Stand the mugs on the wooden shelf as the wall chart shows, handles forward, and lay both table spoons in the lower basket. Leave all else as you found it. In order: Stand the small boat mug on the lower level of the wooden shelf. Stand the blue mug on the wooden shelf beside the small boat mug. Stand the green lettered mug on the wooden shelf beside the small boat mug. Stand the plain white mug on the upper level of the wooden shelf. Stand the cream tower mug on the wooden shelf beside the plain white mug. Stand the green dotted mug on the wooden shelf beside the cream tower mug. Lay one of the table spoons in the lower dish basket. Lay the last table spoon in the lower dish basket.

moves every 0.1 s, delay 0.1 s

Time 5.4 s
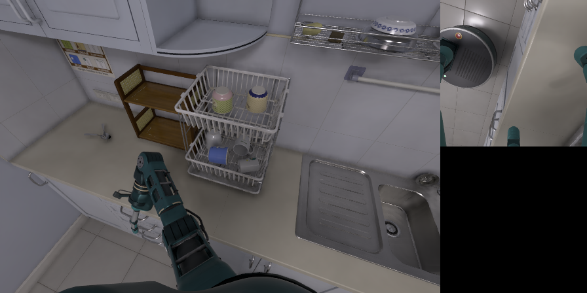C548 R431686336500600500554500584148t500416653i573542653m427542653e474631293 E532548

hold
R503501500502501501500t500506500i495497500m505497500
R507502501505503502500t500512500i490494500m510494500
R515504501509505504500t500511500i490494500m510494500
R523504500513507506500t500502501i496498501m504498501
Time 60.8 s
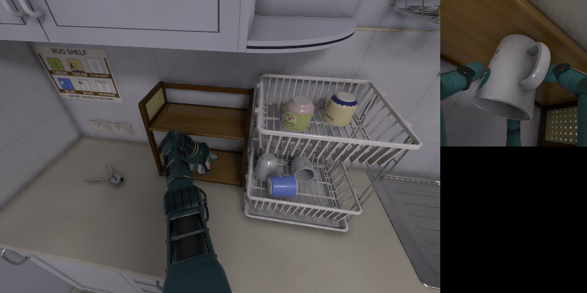C542 R476661410501585552400498506076t500451652i537521652m460523652e475608318 E499541

Rt500500501m497502500
Rt500502500
Rm500500501
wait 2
R500496498502501500500t500495500i505503500m496502500
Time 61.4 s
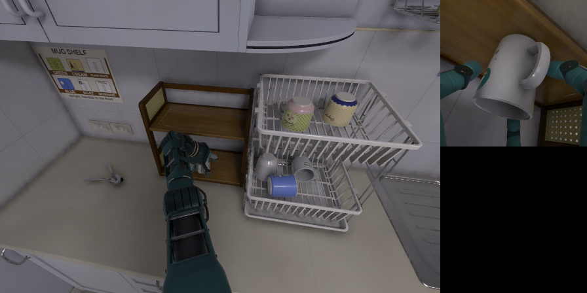C542 R476661410501585552400498506085t500449652i543525652m455526652e475608318 E499541

R500491497504501500500t500489500i510506500m491505500
R500486494505500499500t500485500i514508500m487508500
R500482492507500499500t500486500i513507500m488507500
R500482488507500499500
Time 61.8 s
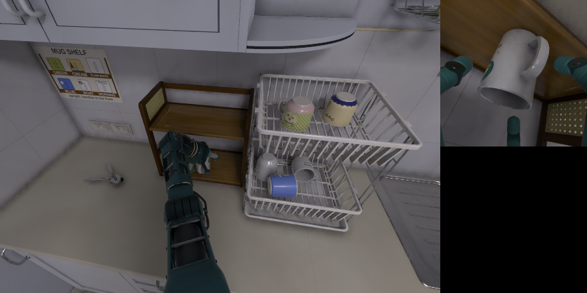C542 R476656409502582557400498507111t500436652i555532653m445532653e475613315 E499541

R502484485505500498500
R505487478502499496500
R509489470500498493500
R514491456498497489500
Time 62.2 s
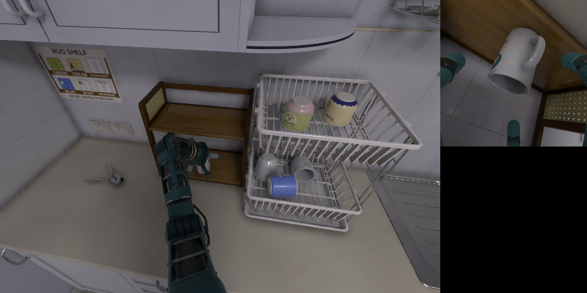C542 R476651403504579562400501506123t500430652i560535653m440535653e475623308 E499541

R519490445497497487500
R523490438496496486500
R525490437496496485500
R527491440495496485500
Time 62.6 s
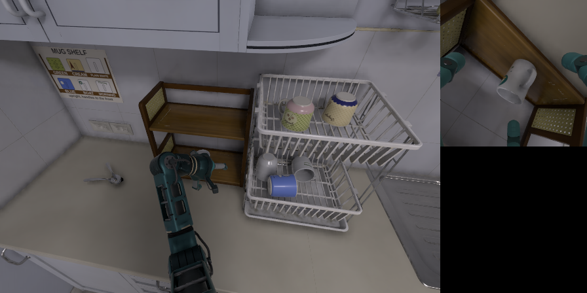C542 R485646379516579559402520500123t500430652i560535653m440535653e477637294 E499541

R527492444495496486500
R528492453495495487500
R529493462495494487500
R533493471494493488500
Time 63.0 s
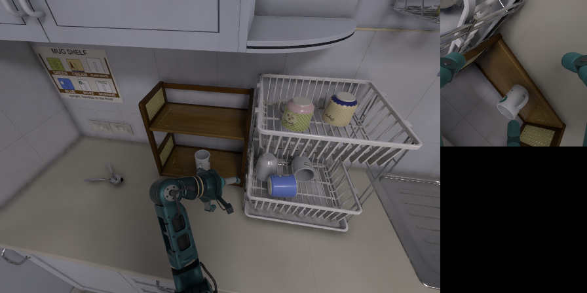C542 R495643360526579556407536493123t500430652i560535653m440535653e482647279 E499541

R538493478493491487500
R548492484491487484500
R556491488489483481500
R558490493489483481500
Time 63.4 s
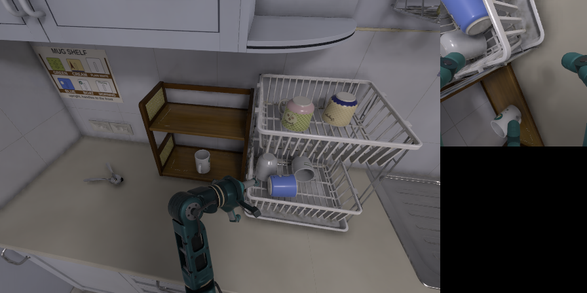C542 R514640349534579551420553472123t500430652i560535653m440535653e489651270 E499541

R554491498490484481500
R547493504492487483500
R540495510494489485500
R534497518495492488500
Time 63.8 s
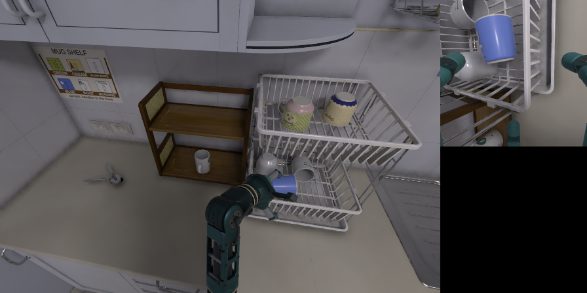C542 R535636349543576549443565449123t500430652i560535653m440535653e496652266 E499541

R531498524496493491500
R527502531496494494500
R523506534496495496500
R516511534496497500500
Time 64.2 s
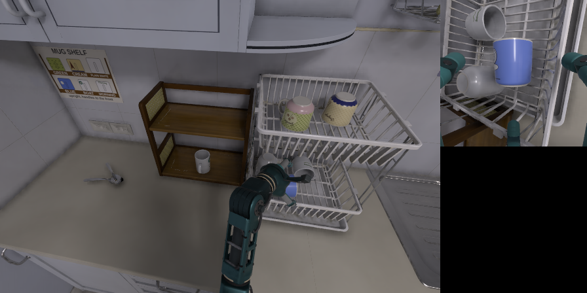C542 R546636357546574548455567441123t500430652i560535653m440535653e501650272 E499541

R512515530495498504500
R508521524493500508500
R506524518491502511500
R503524512491504511500
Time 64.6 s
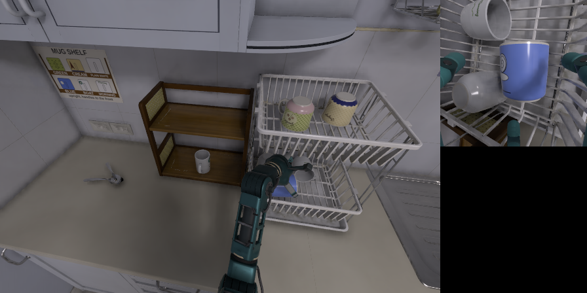C542 R552642369542580544454560434123t500430652i560535653m440535653e506646281 E499541

R502520507492505509500
R501512503495503505500
hold
hold
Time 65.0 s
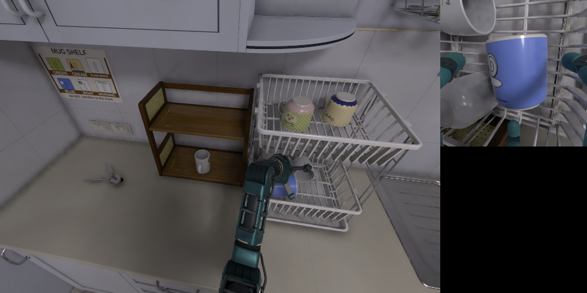C542 R553650373533589532444546431123t500430652i560535653m440535653e508642287 E499541

hold
R504508502500501502500
R508517505500501503500
R510521507
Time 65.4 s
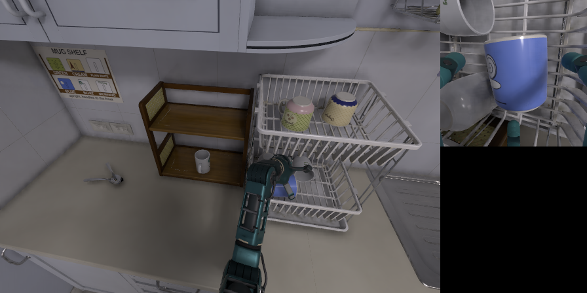C542 R554652373532589532442545432123t500430652i560535653m440535653e509642288 E499541

R508520507
R506517506
R504513504
R502507502
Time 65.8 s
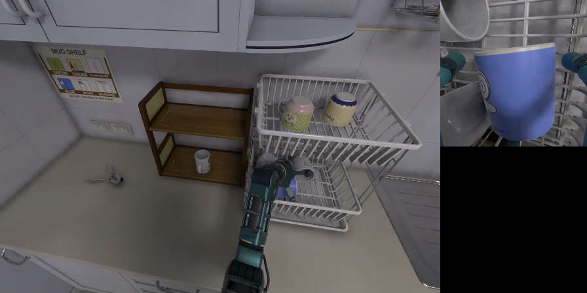C542 R557660376531590532442544432123t500430652i560535653m440535653e510642287 E499541

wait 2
R500500500
Rt500506500i498499500m502499500
Rt500508500i496498500m504498500
Ri496498500
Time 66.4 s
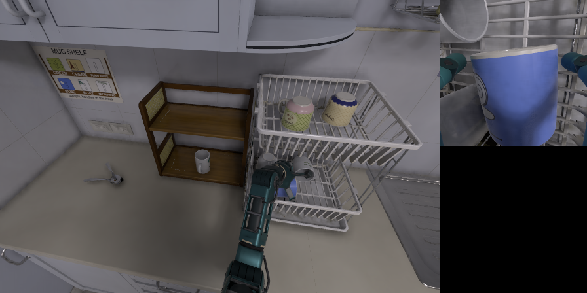C542 R557662376531590532442544432119t500433652i560534653m441534653e510642287 E499541

Rt500502500i496498500m504498500
Ri496498500m504498500
Ri496498500m504498500
Rt500502500i496498500m504498500
Rt500503500i496497500m504498500
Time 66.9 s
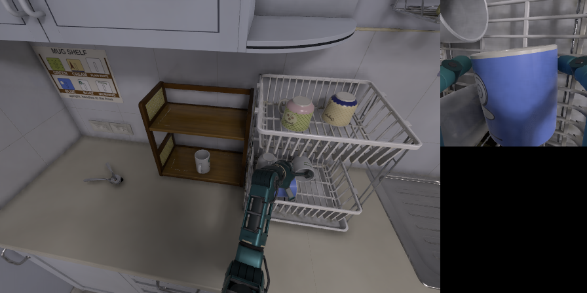C542 R557662376531590532442544432108t500437652i554531652m447531653e510642287 E499541

Rt500504500i496497500m504498500
Rt500503500i499500500m500500499
Rt500503500m499500500
Rt500503500
Rt500503500
Rt500503500
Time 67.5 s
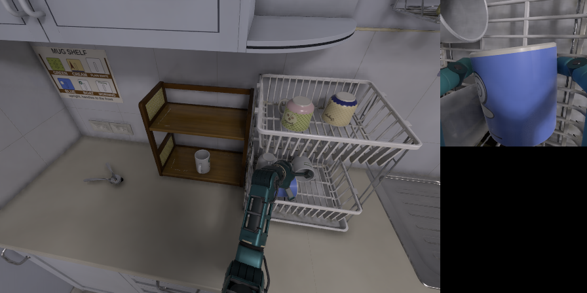C542 R557662376531590532442544432102t500442652i552530652m448530652e510642287 E499541

Rt500504500i492495500m508495500
Rt500516498i475486497m524486497
Rt500528495i461478490m538478491
Rt500531494i457476488m539477489
R500498500i457475487m534480490
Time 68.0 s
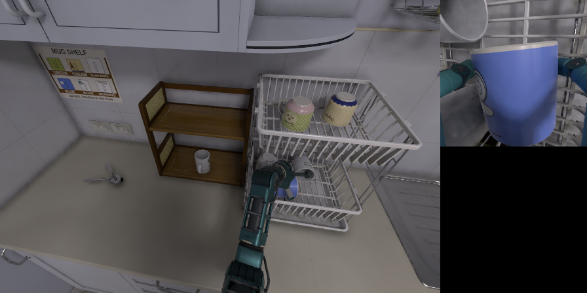C542 R557662376531590532442544432092t500447652i550529652m455526652e510642287 E499541

R500492500
R500486500i457474487m531483491
R500481500i457474487
R500481499i457474487
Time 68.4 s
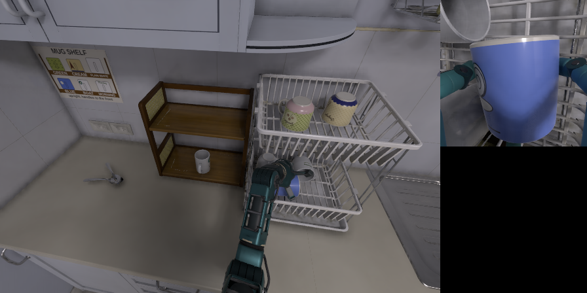C542 R557659376531590532442544432089t500449652i550529652m457525652e510642288 E499541

R500487500i457473486m532483490
R500494500i457473486m532483490
Ri457473487m532484491
Ri458473487m532484491
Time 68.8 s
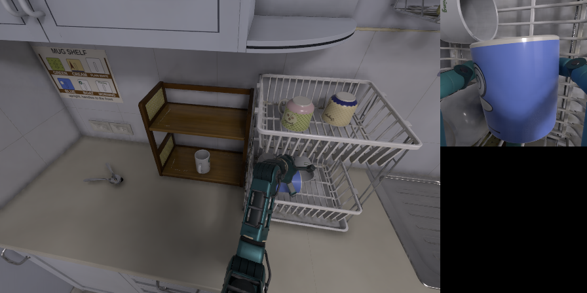C542 R557655376531590532442544432089t500449652i550529652m457525652e511641289 E499541

Ri458472486m532484490
Ri458472486m532484490
Ri458472486m532484490
R499499499i458472486m532485490
Ri458472486m532485490
Ri458471486m532485490
R500498499i458471486m532485491
Ri458471486m532485491
R499494496502500499500t501528494i458471486m532486491
R497486492505499496500t501528494i457470486m531486491
R493475485508498493500t501528494i457470485m531486491
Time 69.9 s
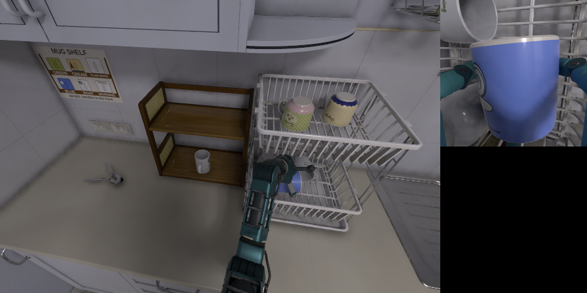C542 R557654376531590532442544432089t500449652i550529652m457525652e510641289 E499541

R488466478512498492500t501528494i457470485m531486491
R483463471513498492500t501528494i458470486m531487492
R479465467513499494500t501528494i458470486m531487492
R476470465509500496500t501528494i458470486m530487492
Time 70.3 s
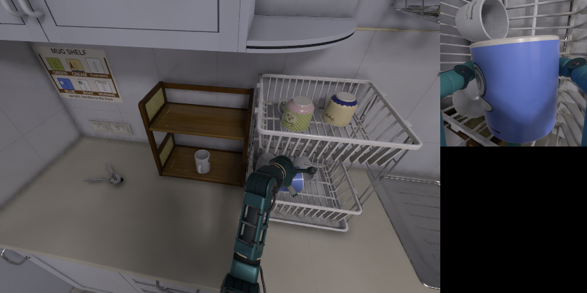C542 R554644369538581544448558438089t500449652i550529652m457525652e506647280 E499541

R473476465505502497500t501528494i458470486m530487492
R468484466501503498500t501528494i458470486m530488492
R463491467498503499500t501528494i458470486m530488492
R459497469496503500500t501528494i459470486m530488492
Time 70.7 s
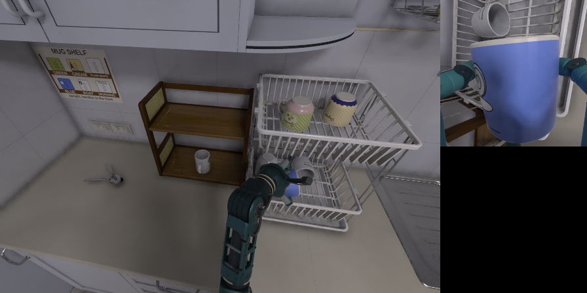C542 R544632356543573553452568445089t500449652i550529652m457525652e500651271 E499541

R456501472495503501500t501528494i459469486m529488492
R455505478495502501500t501528494i459469486m529489493
R456507486495501502500t501528494i459469486m529489493
R456511495496501503500t501528494i459469486m529489493
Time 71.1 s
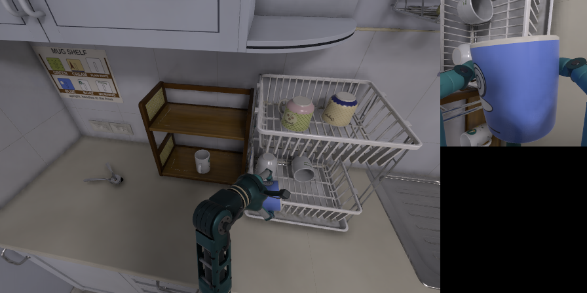C542 R525631343546575547450566444089t500449652i550529652m457525652e493652266 E499541

R452514503496501504500t501528494i459469486m529490493
R448519510496500505500t501528494i459469486m528490493
R445524516497500505500t501528494i459469486m528490493
R444528520497501505500t501528494i459469486m528490493
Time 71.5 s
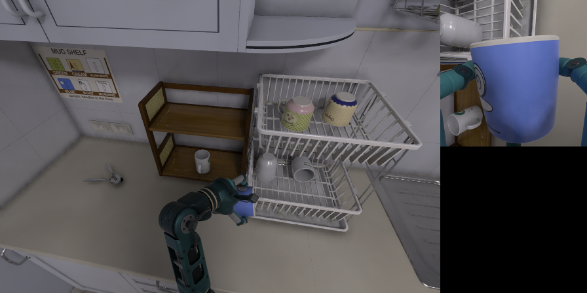C542 R506637343542580543446560441089t500449652i550529652m457525652e487652267 E499541

R444531521496502505500t501528494i459468486m528491494
R446531521496503505500t501528494i459468486m528491494
R449531521497503505500t501528494i459468486m527491494
R454529520498502505500t501528494i460468486m527491494
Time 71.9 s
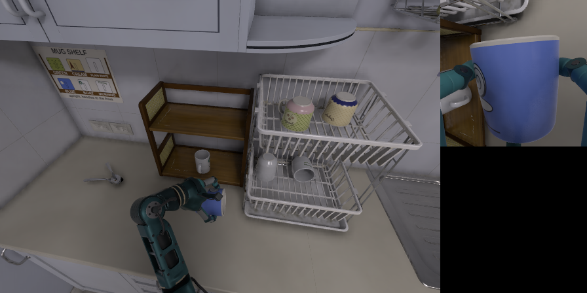C542 R483650351538584537441554440089t500449652i550529652m457525653e478649272 E499541

R459527517498502505500t501528494i460468486m527492494
R465523513498502504500t501528494i460468486m527492494
R470520511498501503500t501528494i460468486m527492494
R478519508t501528494i460468486m527492494
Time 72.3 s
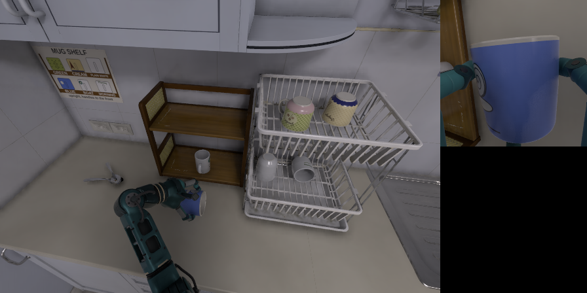C542 R466662358535587534436548441089t500449652i550529652m457525653e471644278 E499541

R486519505499500502500t501528494i460468486m526493494
R494518502t501528494i460467486m526493495
R498515501t501528494i460467486m526493495
R500510499t501528494i460467486m526493495
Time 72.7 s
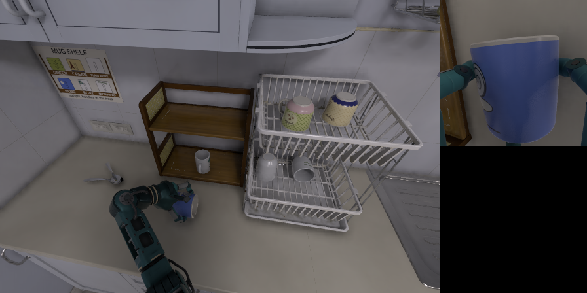C542 R459670361533589532434546440089t500449652i550529652m457525653e468642280 E499541

Rt501528494i460467486m526493494
R500500500t501528494i460467486m526494494
Rt501528494i461467486m526494495
Rt501528494i461466486m526494495
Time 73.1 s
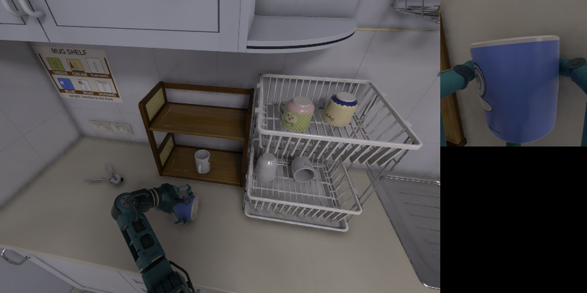C542 R459673361533589532434546440089t500449652i550529652m457525653e468642280 E499541

Rt501515498i478483497m513496498
Rt500499500i500500501m501500500
Ri501500500m499500500
Rt500499500i501500500m499501500
Rt500499500i501500500m498501500
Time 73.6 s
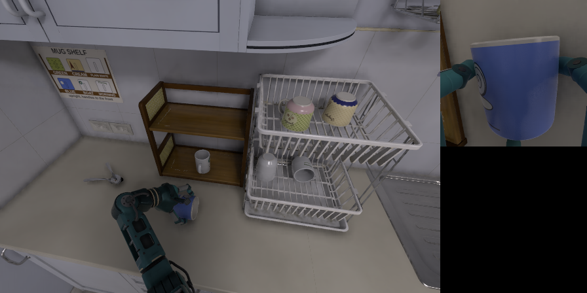C542 R459673361533589532434546440093t500446652i552530653m456525653e468642280 E499541

Rt500498500i501501500m497502500
Rt500490500i506504500m490506500
Rt500486500i512507500m486508500
Rt500488500i509505500m488507500
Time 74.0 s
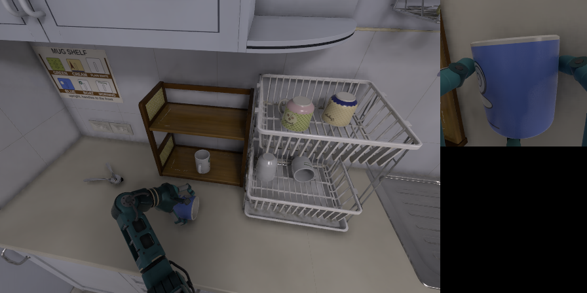C542 R459673361533589532434546440101t500443652i555532653m452528653e468642280 E499541

Rt500494500i503502500
Ri498499500
Ri497498500
hold
hold
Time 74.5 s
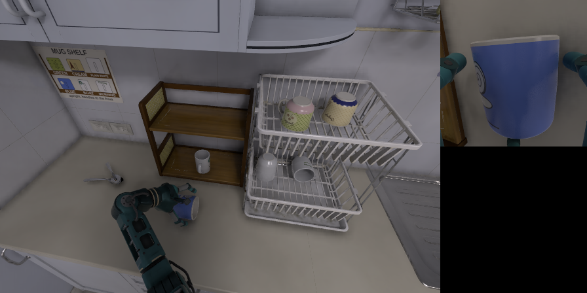C542 R459673361533589532434546440122t500431652i560535653m441534653e468642280 E499541

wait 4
R500500501
hold
hold
hold
R497491496
